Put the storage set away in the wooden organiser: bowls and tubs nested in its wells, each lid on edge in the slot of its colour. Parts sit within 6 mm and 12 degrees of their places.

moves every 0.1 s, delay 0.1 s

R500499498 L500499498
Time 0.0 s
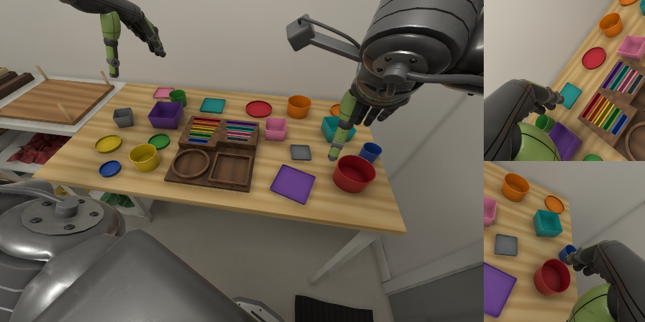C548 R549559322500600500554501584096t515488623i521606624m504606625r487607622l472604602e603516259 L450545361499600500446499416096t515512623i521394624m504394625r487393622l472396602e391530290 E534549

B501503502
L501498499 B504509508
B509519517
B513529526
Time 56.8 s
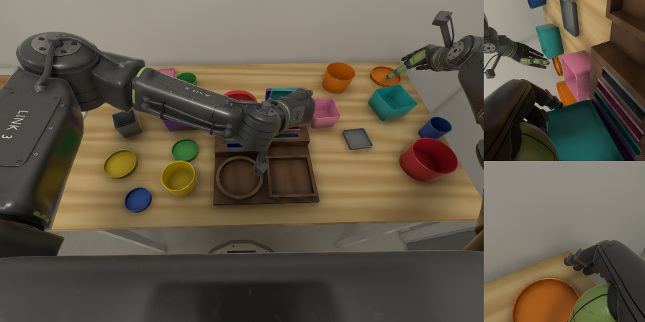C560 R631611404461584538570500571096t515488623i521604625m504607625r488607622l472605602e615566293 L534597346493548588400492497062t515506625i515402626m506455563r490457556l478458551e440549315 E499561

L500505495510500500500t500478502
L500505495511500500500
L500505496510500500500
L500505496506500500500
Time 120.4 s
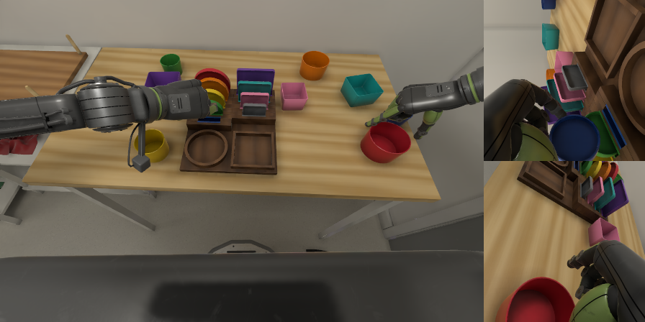C560 R599600333499600501405499530071t515488623i515604624m506544574r490540566l479539559e638546255 L479594342498564576400502495036t515488624i515418625m506455562r490458556l478459551e385548280 E499561

R506499498 L506519509514506501500
L502515507507503500500
R499499499500501500500 L499507503502501500500
hold
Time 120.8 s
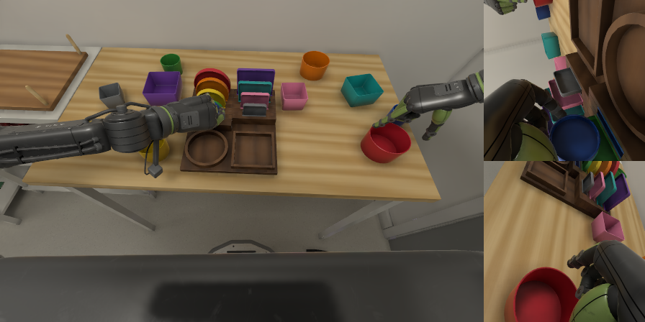C560 R602600333499600496405500531071t515488623i515604624m506544574r490540566l479539559e638546256 L482600346504551586400501504036t515488624i515418625m506455562r490458556l478459551e386559280 E499561

hold
hold
L499499500
hold
R497499499 Lt502487499r500499499
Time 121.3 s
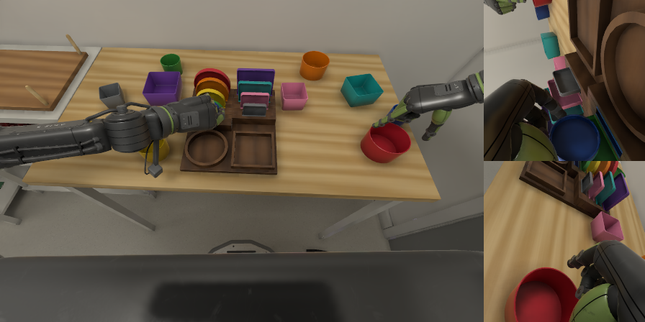C560 R602600333498600496405500531071t515488623i515604624m506544574r490540566l479539559e638546256 L482600346504551586400500504036t515488624i515418625m506455562r490458556l478459551e386559280 E499561

hold
hold
hold
hold
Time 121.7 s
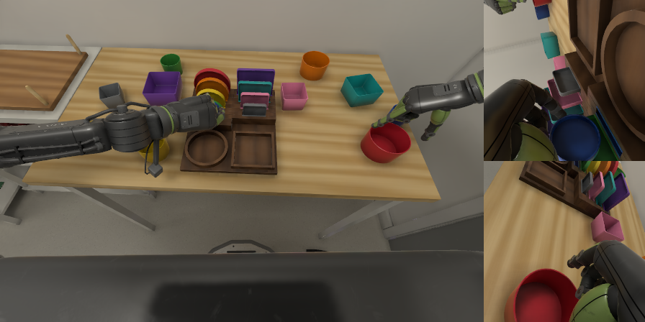C560 R602600333498600496405500531071t515488623i515604624m506544574r490540566l479539559e638546256 L482600346504551586400500504036t516488625i515418625m506455562r490457556l478459551e386559280 E499561

hold
hold
hold
hold
hold
hold
hold
hold
hold
hold
hold
hold
hold
Lt500487499
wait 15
Lt500486498
L499501499505500500500t500480497i501520497
L498504498510500500500t500479497i501521497
L497507497513499500500t501479497i502522497
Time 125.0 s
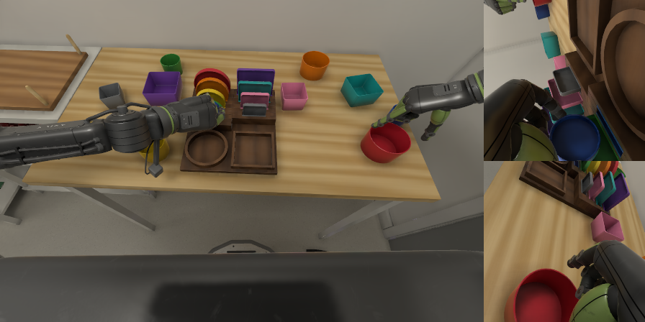C560 R602601333498600496405500531071t515488623i515604624m506544574r490540566l479539559e638546256 L482601346504548587400500504035t515487624i515418625m506455562r490457556l478459551e386561280 E499561

L497507498514499500500
L498506497511500500500
L499505497
L499503496
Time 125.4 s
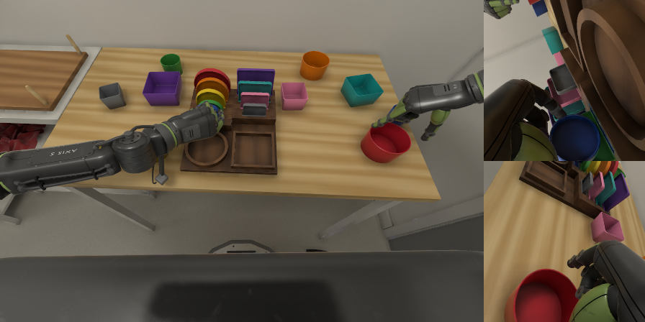C560 R602600333498600496405500531071t515488623i515604624m506544574r490540566l479539559e638546256 L482603346503532595400499503035t515487624i515419626m506455562r490457556l478459551e386571275 E499561

L499501495
L499501494
L499501496
L499502499
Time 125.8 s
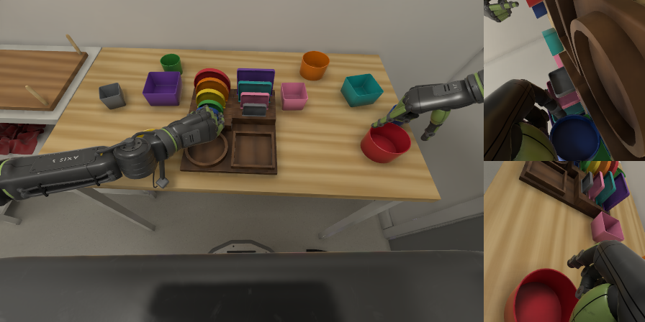C560 R602601333498600496405500531071t515488623i515604624m506544574r490540566l479539559e638546256 L482604344503531595400499503035t515487624i515419626m506455562r490457556l478459551e386572273 E499561

L499502502498500500500
L499502502495500500500
L499502502494500500500
L500503502493500500500
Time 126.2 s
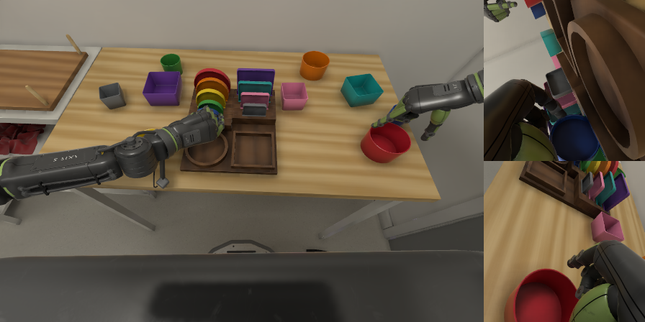C560 R602601333498600496405500531071t515488623i515604624m506544574r490540566l479539559e638546256 L482606345503534594400499503035t515487624i515419626m506455562r490457556l478459551e386571274 E499561

L500503502493500500500
L499503502493500500500
L499503502493500500500e502487510
L499504501492500500500
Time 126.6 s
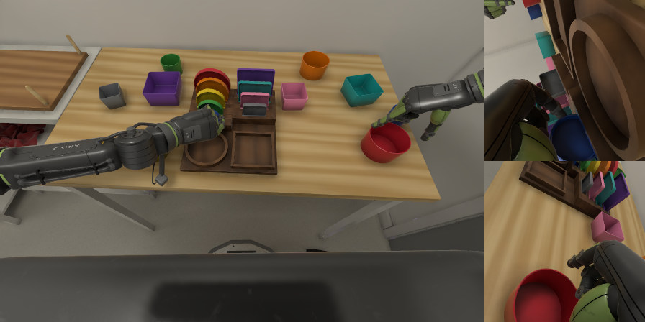C560 R602601333498600496405500531071t515488623i515604624m506544574r490540566l479539559e638546256 L482608346503544590400500503035t515487624i515419626m506455562r490457556l478459551e387568277 E499561

L499503502492500500500t501481497i501520497
L499502501495500500500t501491499i501509499
Lt500501500i500499500
L499499499t500502500i501497500
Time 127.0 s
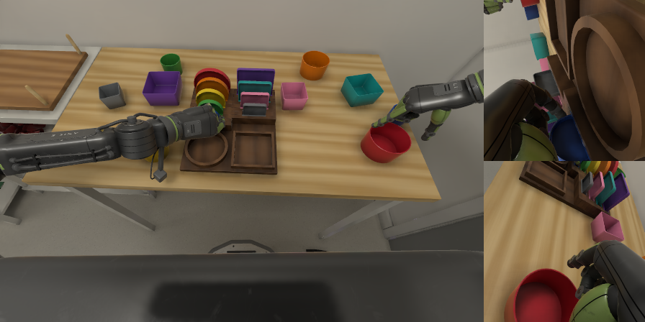C560 R602600333498600496405500531071t515488623i515604624m506544574r490540566l479539559e638546256 L482610347503553585400500503036t515488624i515419625m506455562r490457556l478459551e388563281 E499561

Lt500504500i500496500
Lt500508500i500492500m500501504r500501502l500501502
Li500494500m500502507r500502506l500501503
Lt500504500i500497500m500501509r500501505l501503504
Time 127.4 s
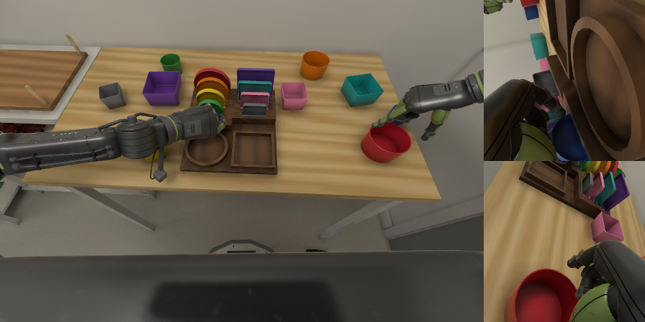C560 R602600333498600496405500531071t515488623i515604624m506544574r490540566l479539559e638546256 L482610347503553585400500503043t515492624i515413626m506455563r490457556l478459551e388563281 E499561

Lr500501503l501501505
Lm500499505r500500502
Lm500500503r500500502l500500503
Lr500500502
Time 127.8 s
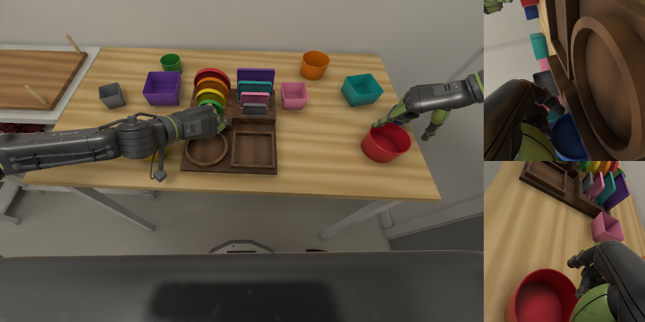C560 R602600333498600496405500531071t515488623i515604624m506544574r490540566l479539559e638546256 L482610347503553585400500503048t515496624i515410625m506456572r490459561l478461557e388563281 E499561

Lr500500502l500500502
Lr500500502
Lr500500502l501500501
hold
L497500499r500501501
hold
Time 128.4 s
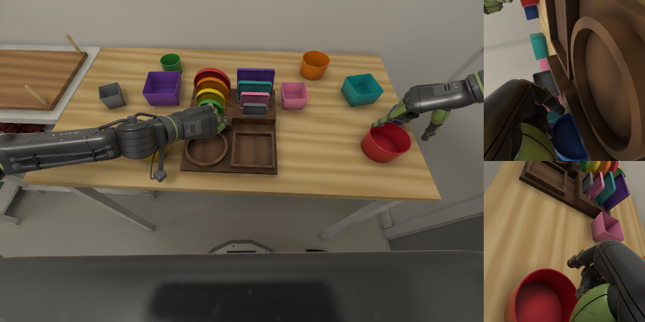C560 R602600333498600496405500531071t515488623i515604624m506544574r490540566l479539559e638546256 L482610347503553585400500503048t515496624i515410625m506457574r490459565l479461560e388563281 E499561

hold
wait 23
Rt500496499i501507497m500501506r500500502l500500501
Rt500488495i502512495m498515527r499500515l500499507
Rt500482489i504522487m497550540r496527543l498509532
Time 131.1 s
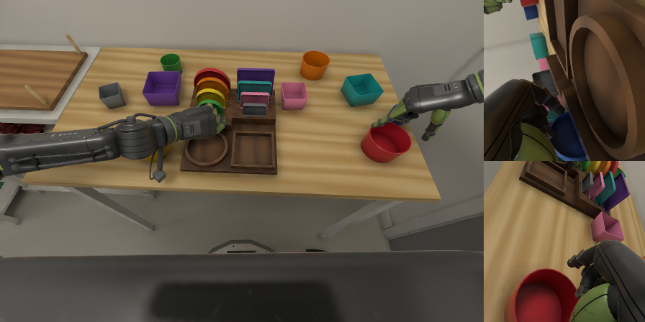C560 R602600333498600496405500531074t515486622i516606624m506544578r490540567l479539560e638546256 L481610347503553585400500503048t515496624i515410625m506457574r490460566l479461560e387563280 E499561

Rt504480485i505521485m498572530r494567544l494545545
Rt500487489i504516488m500568509r497581524l489581521
Rt500493493i502508492r500565497l491576494
Rt496498498i501503496m500519494r503531490l496545478
